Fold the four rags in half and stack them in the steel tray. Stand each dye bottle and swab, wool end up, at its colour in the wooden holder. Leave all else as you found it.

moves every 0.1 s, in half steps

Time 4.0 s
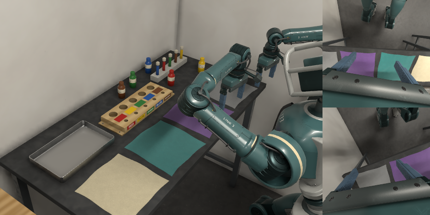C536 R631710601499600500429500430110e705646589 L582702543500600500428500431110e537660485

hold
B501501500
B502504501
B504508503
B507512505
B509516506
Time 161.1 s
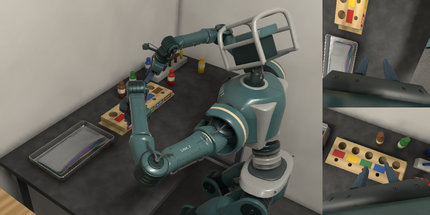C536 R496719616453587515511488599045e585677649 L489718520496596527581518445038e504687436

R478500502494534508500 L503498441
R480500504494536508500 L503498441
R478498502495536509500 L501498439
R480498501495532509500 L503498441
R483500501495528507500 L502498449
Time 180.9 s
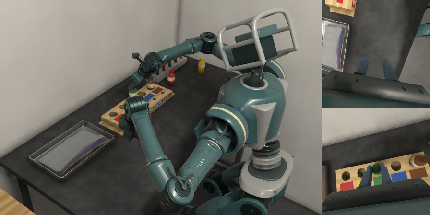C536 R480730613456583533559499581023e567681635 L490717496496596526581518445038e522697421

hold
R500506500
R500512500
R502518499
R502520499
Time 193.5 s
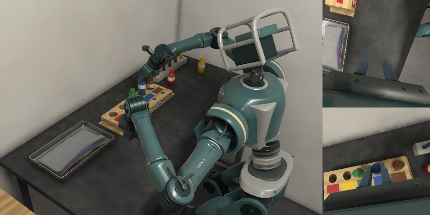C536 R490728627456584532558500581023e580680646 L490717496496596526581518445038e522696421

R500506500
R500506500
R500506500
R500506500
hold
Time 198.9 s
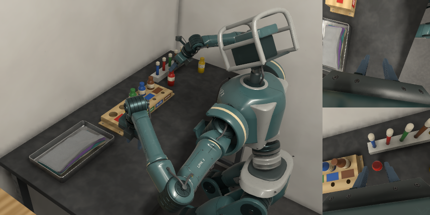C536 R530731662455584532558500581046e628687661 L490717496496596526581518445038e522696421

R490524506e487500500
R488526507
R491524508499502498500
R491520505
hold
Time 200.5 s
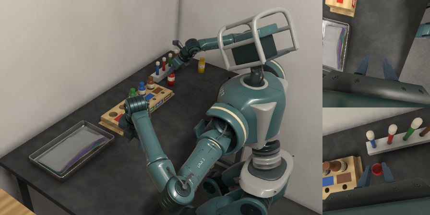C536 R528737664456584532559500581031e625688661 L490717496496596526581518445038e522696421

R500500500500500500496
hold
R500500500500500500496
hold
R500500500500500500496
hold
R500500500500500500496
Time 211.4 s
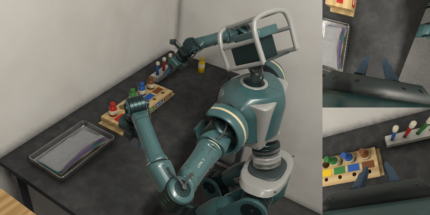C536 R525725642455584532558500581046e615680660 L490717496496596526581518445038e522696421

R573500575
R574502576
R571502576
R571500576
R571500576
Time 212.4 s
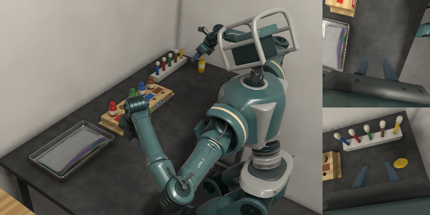C536 R562726683456584531558500582046e659693653 L490717496496596526581518445038e522696421

R545512551
R541510546
R536510540
R529508535
R526506531
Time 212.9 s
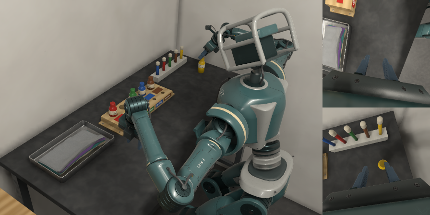C536 R573729695456584531558500582046e665695650 L490717496496596526581518445038e522696421

R520506525
R512504514
R504500505
hold
R500500500
hold
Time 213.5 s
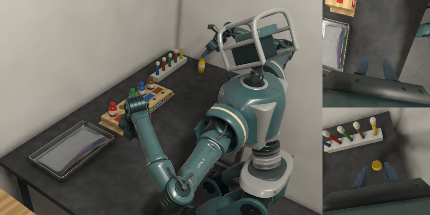C536 R575730699456584532558500581046e666695649 L490717496496596526581518445038e522696421

R498506501
R496512501
R493516504
R491520505
R491522505
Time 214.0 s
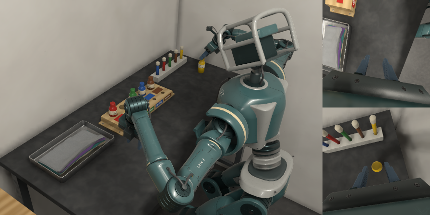C536 R574733700456584532558500581046e665695650 L490717496496596526581518445038e522696421

R491522505500502500500
R491518505
R494512502
R498506501
hold
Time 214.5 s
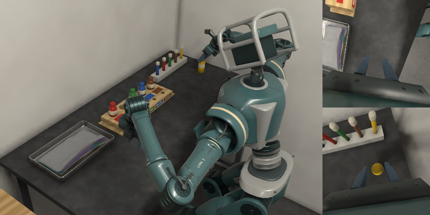C536 R572737701456584532559500581046e664695651 L490717496496596526581518445038e522696421

R500500500
hold
R500500500500500500496
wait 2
R500500500500500500496
hold
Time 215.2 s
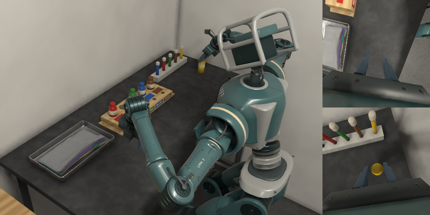C536 R572737701456584532559500581038e664695651 L490717496496596526581518445038e522696421

R500500500500500500496
hold
R500500500500500500496
hold
R500500500500500500496
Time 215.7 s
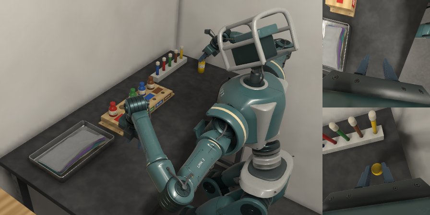C536 R572737701456584532559500581030e664695651 L490717496496596526581518445038e522696421

hold
R500500500500500500496
hold
R500500500500500500496
hold
R500500500500500500496
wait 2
R499490498
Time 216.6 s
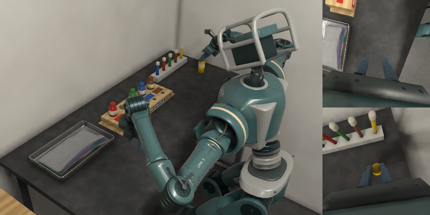C536 R572737701456584532559500581023e664695651 L490717496496596526581518445038e522696421

R499480498
R497476497
R497478497
R495480494
R491482489
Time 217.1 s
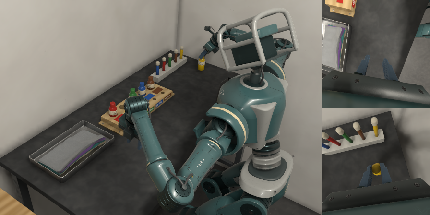C536 R572732700456584532559500581023e663695651 L490717496496596526581518445038e522696421

R487482485
R483484480
R478484474
R473484471
R471486465
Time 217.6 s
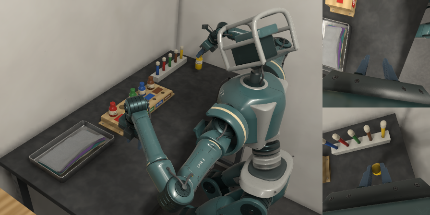C536 R567728694456584532559500581023e661694652 L490717496496596526581518445038e522696421

R467488460
R465490459
R463492458e478484511 Le499500498
R464494460
R465494459
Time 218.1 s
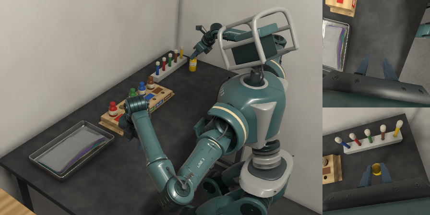C536 R558725683456584532559500581023e654691655 L490717497496596526581518445038e522696421

R463498455
R462496454
R459496454
R457496452e459480511
R458496449
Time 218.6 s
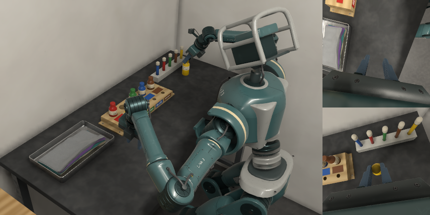C536 R546724669456584532559500581023e644687659 L490717496496596526581518445038e522697421

R456494448
R456496448
R455498449
R455498449
R455498449
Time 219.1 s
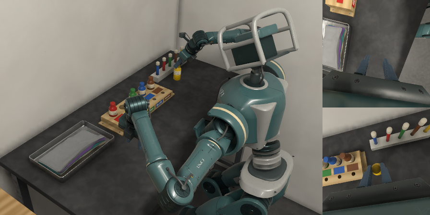C536 R534723654456584532559500581023e629683660 L490717496496596526581518445038e522697422

R456498448
R456500448501500502500e438480494
R455500449
R456498448
R458500446
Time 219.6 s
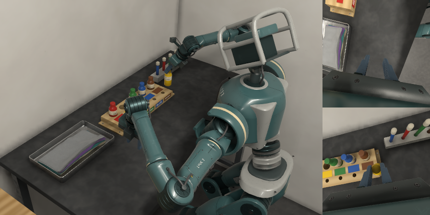C536 R522723640456584532559500581023e611679659 L490717496496596526581518445038e522697421

R456500448
R456500448
R458498446e437484474
R458498446
R458498446
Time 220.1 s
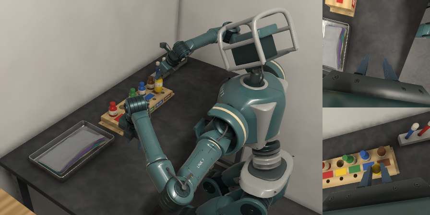C536 R510723625456584532559500581023e593675652 L490717496496596526581518445038e522697421

R458500446
R458500449
R459500451
R462500454
R461500457
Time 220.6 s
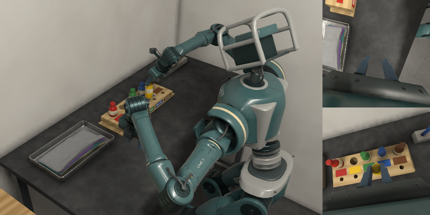C536 R498723611456584532559500581023e578675643 L490717496496596526581518445038e522697421

R461498460e459494464
R459498464e462494464
R459500466e465498464
R457502471
R458500475
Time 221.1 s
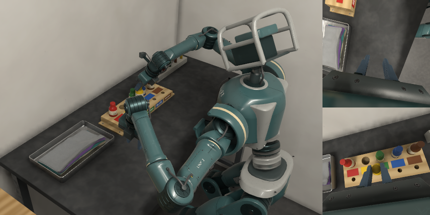C536 R487723601456584532559500581023e567674632 L490717496496596526581518445038e522697422

R461500478
R462502482
R466502487
R470502492
R473504496
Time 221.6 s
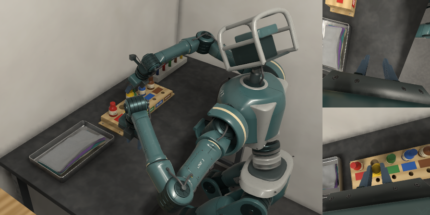C536 R477724596456584532559500581023e561676624 L490717496496596526581518445038e522697422

R477506501
R478508505
R478510508
R478510508
R482508507
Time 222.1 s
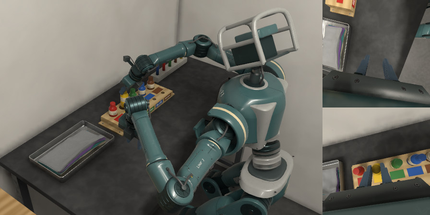C536 R470726597456584532559500581023e558679620 L490717496496596526581518445038e522697422

R491504505
hold
hold
R500502500
R500504500
R500506500
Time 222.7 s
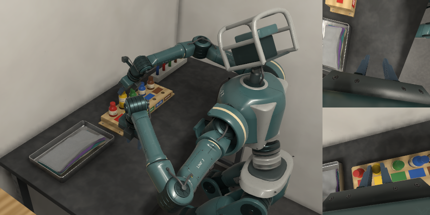C536 R469727598456584532559500581023e557680620 L490717496496596526581518445038e522697422

R500504500
R500504500
R500506500
R502508499
R502508499
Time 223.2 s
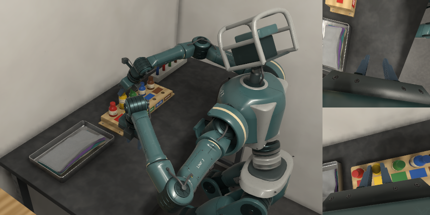C536 R469729598456584532559500581023e557681620 L490717496496596526581518445038e522697422

R500506500
R500506500
hold
hold
hold
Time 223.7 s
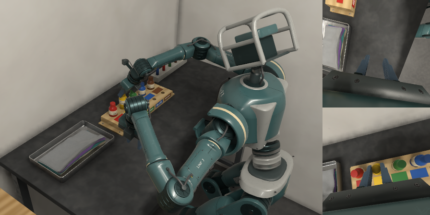C536 R469730598456584532559500581023e557681620 L490717496496596526581518445038e522697422

R500506500
R500512500
R500518500
R500518500
R500518500
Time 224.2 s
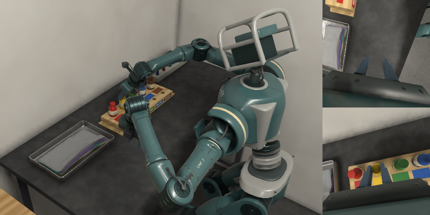C536 R469734598456584532559500581023e557683620 L490717496496596526581518445038e522697422

R500514500
R500508500
hold
R500504500
hold
R500504500500500500523
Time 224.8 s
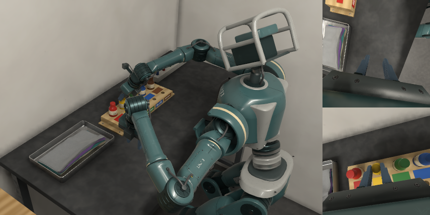C536 R469735598456584532559500581023e557684620 L490717496496596526581518445038e522697422

hold
R500502500
hold
hold
hold
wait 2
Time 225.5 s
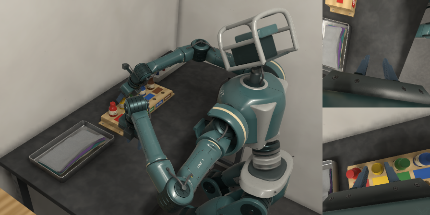C536 R469736598456584532559500581046e557684620 L490717496496596526581518445038e522697422

R502484499
R505470496
R508466494
R510470497
R518476503501500502500
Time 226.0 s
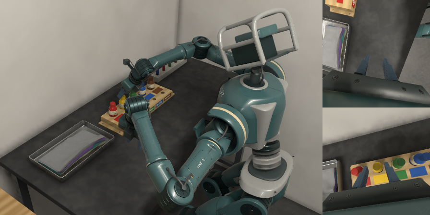C536 R471729597456584532559500581046e558680621 L490717496496596526581518445038e522697422

R530484511
R546488524503500503500
R560490538503500503500
R568492550503498503500
R570496559504498505497
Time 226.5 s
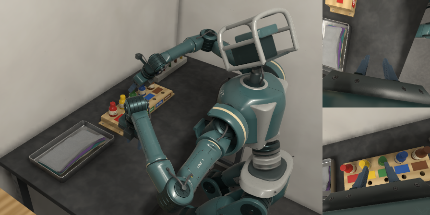C536 R485725605453581534558500581046e568676634 L490717496496596526581518445038e522697422

R564500564504500505500
R557500565504502505500e568494553
R554500567505500506500e569498549
R552502569505500506497e572502546
R550504570505500506500
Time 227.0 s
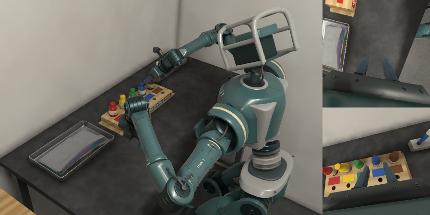C536 R499725622448577537558500582040e588676650 L490717496496596527581518445038e522697421

R547504572505500506500
R546506574505500506500
R546506574505500506496
R544506575505500506500e576514520
R544506575505502506500e579516517
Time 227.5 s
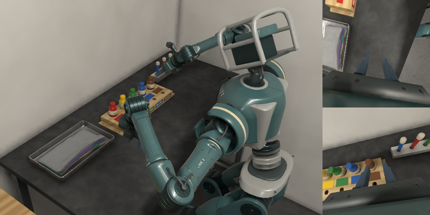C536 R513727645443571541558500582036e610680659 L490717496496596526581518445038e522697421

R543506576505500506500e581518513
R543510576504500505500
R540510579504500505500
R537514579504500505500
R529514572504500505500
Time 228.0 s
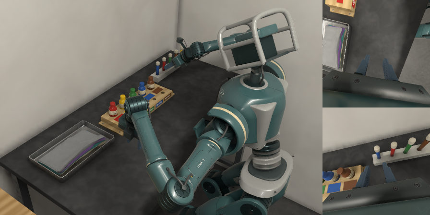C536 R524729666439566543558500582036e630687661 L490717496496596526581518445038e522697421

R518514563
R508516553501500502500
R499518545501502502500
R491520539501502502500e496500501
R487520534e488498502
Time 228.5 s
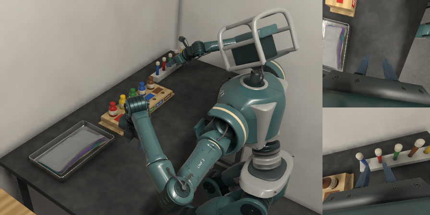C536 R526734681438564545558500581036e634689661 L490717496496596526581518445038e522697422

R486518530e488500502
R487516522
R492508512
hold
hold
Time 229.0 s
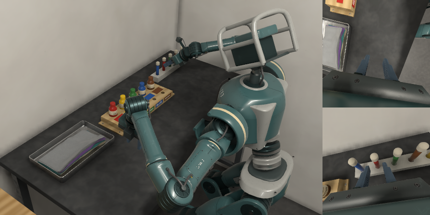C536 R523737686438564545558500581036e631689661 L490717496496596526581518445038e521697422

hold
R495506504
R491510508
R486514509
R485516513
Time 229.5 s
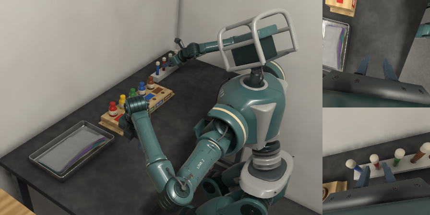C536 R521740687438564545558500581036e629690661 L490717496496596526581518445038e521697422

R483518514
R483518514
R486514512
R488512507
hold
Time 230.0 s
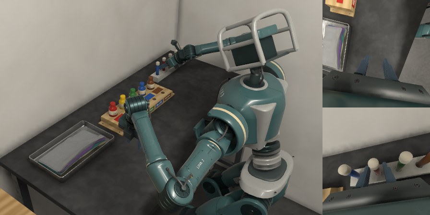C536 R517744690438564545558500581036e624691661 L490717496496596526581518445038e521697422

hold
hold
R501500502500500500497
hold
R500500500500500500497
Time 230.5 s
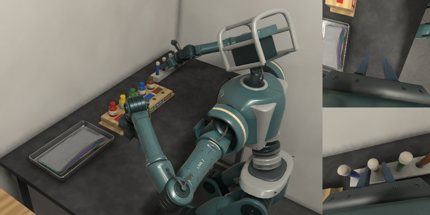C536 R517744691438564545558500581033e624692661 L490717496496596526581518445038e521697422

hold
R500500500500500500497
hold
R500500500500500500497
hold
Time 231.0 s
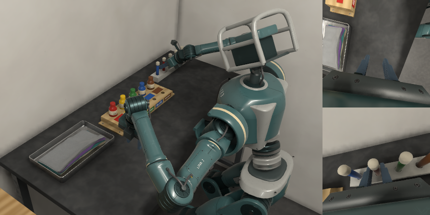C536 R517744691438564545558500581024e624692661 L490717496496596526581518445038e521697422

R500500500500500500497
hold
R500500500500500500497
hold
R500500500500500500497
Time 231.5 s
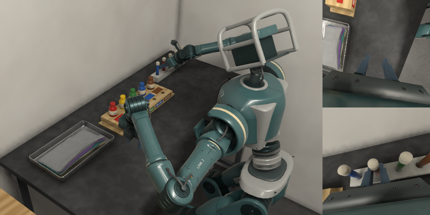C536 R517744691438564545558500581016e624692661 L490717496496596526581518445038e521697422

hold
R500500500500500500497
hold
R500500500500500500497
hold
R500500500500500500497
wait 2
R500496500
R500490500
R500480500
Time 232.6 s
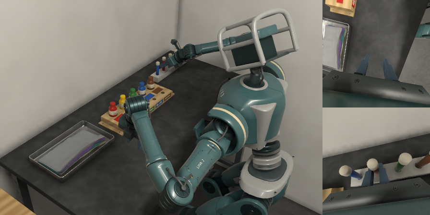C536 R517742691438564545558500581015e624691661 L490717496496596526581518445038e521697422

R500474500
R500470500
R500468500
R502468499
R505474496e504484499
